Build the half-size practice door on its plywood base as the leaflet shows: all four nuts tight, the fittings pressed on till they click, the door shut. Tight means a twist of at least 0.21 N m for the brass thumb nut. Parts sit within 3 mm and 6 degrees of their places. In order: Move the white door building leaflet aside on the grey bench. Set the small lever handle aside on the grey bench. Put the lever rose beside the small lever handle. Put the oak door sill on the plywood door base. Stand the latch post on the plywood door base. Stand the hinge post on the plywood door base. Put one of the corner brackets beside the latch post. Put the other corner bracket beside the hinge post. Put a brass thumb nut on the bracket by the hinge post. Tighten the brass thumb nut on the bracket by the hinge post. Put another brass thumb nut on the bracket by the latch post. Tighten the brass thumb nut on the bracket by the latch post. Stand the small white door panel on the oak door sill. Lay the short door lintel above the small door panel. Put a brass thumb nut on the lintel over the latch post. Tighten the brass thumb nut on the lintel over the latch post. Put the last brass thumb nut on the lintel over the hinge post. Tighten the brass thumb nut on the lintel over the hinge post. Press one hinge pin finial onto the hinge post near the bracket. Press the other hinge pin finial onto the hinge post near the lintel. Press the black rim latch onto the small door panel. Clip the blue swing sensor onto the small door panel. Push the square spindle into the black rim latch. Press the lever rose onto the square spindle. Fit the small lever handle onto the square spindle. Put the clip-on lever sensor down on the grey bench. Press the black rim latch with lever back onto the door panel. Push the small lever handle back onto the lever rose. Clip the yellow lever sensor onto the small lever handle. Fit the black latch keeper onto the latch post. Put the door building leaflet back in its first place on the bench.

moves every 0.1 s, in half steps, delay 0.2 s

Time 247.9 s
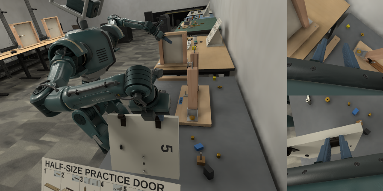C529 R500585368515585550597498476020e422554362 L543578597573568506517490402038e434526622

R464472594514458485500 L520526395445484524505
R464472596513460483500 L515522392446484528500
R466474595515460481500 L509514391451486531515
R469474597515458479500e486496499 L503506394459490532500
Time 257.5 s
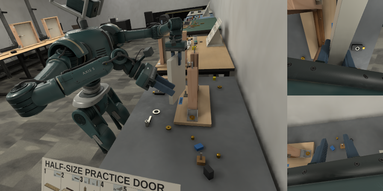C529 R517571384580558485481500402038e406551360 L538586489499600500415499552024e516548559

L537500512
L519498507
hold
hold
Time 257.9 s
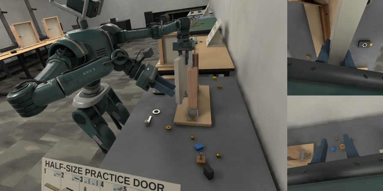C529 R517571384580557484480500402038e406551360 L548587492499600500415500553024e516548558

hold
hold
L506500511502502498500
L512504520504502497500
L509508519
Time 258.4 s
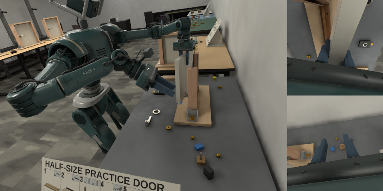C529 R517571384580557484480500402038e406551360 L548587492500600500415500553024e516548558

L504510511502500498500
L501506504
hold
hold
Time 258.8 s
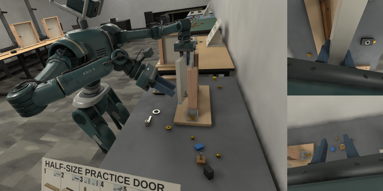C529 R517571384580557484480500402038e406551360 L550589495502600502416501554024e516549560

L498500500500500502500
L498504500
L500502498
hold
hold
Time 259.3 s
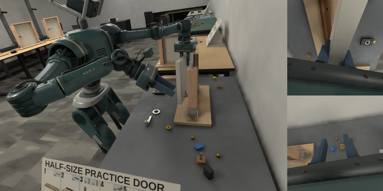C529 R517571384580557484480500402038e406551360 L550590495501600502416500554024e516549560

hold
hold
hold
L500494502
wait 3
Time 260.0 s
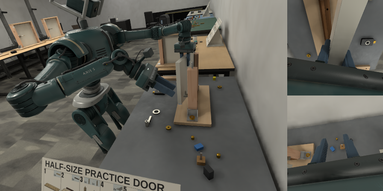C529 R517571384580557484480500402038e406551360 L550590495501600502416500554024e516549560

L500502500498500500500
L498508500
L498510500e499502504
L500506500e499496504
L500502500
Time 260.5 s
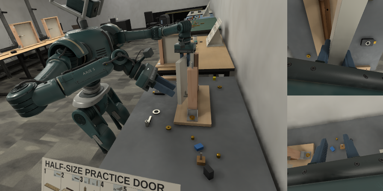C529 R517571384580557484480500402038e406551360 L550591495501600501416500554024e516550560

hold
hold
hold
L500506498
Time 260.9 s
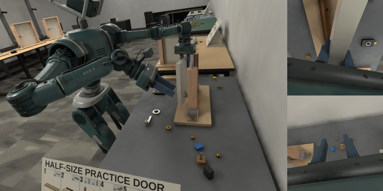C529 R517571384580557484480500402038e406551360 L550593495501600501416500554024e516550561

L500518500
L498524500
L498520500
L500510500
hold
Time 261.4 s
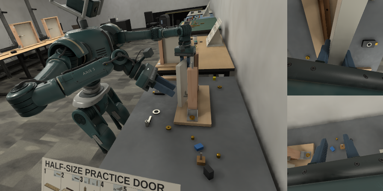C529 R517571384580557484480500402038e406551360 L550597495501600501416500554024e515552561

hold
hold
L510498498498488500500
L522498496498476500500
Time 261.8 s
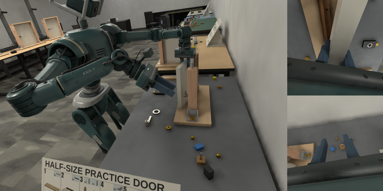C529 R517571384580557484480500402038e406551360 L550598495501600501416500554024e515552561

L528498495500474500500
L526498495500474500500
L526498495500476500500
L522498496500478500500
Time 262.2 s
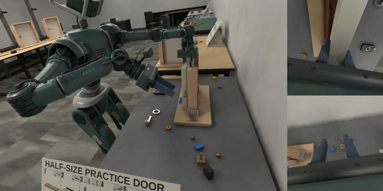C529 R517571384580557484480500402038e406551360 L555598494500600501408500540024e516552558

L514498498
L504496499498496498500
hold
hold
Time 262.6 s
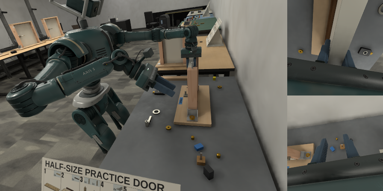C529 R517571384580557484480500402038e406551360 L558598494500600502404500528024e516552554

L500500498500500500516
hold
hold
hold
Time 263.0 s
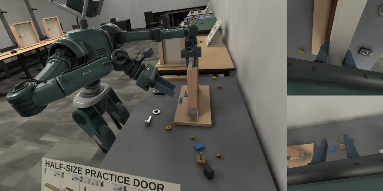C529 R517571384580557484480500402038e406551360 L558598494501600501404500528032e516552555

hold
hold
L500484500
L500462500
L500436500
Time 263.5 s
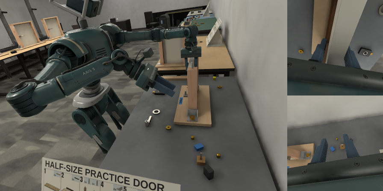C529 R517571384580557484480500402038e406551360 L558598494501600501404500528040e516552555

L501422504500498500500
Re500502500 L509414525498488502500e500454510
L515418552498474502500
L524434577496462503500e492462546
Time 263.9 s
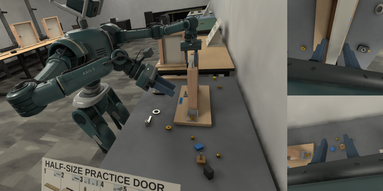C529 R517571384580557484480500402038e406551360 L558586494501600501404501527040e517547554

L529450592496456503500e488464557
L529464603497452505500e486474559
L523478604497450505515e484490560
L517500607498450502500e480504567
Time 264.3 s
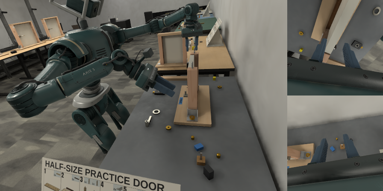C529 R517571384580557484480500402038e406551360 L563571509499600498400499502040e515538563

L511520608500454502532
L502538603500458502500
L497552598500458502515
L493560595500460502500
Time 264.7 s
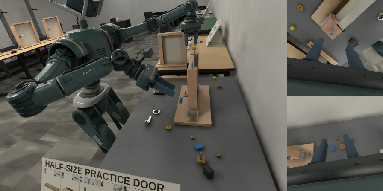C529 R517571384580557484480500402038e406551360 L567570532498600496406497466059e511538577

L490566591500462502500
L487570586500464502500
L486574582502466502500
L483580576502472500500e458518548
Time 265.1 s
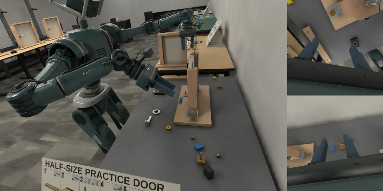C529 R517571384580557484480500402038e406551360 L565583553498600495420496440074e503544592

L479584573502474500500e459514544
L476586569502476500500
L475588565504476501500
L477590563504476499500
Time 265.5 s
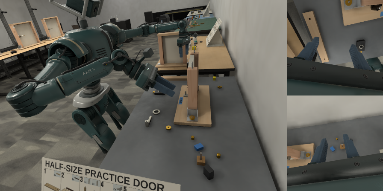C529 R517571384580557484480500402038e406551360 L561600569499600496436496423074e494549602

L477590563502476500500
L475588565502476500500
L477586563502476500500
L478580557502478500500
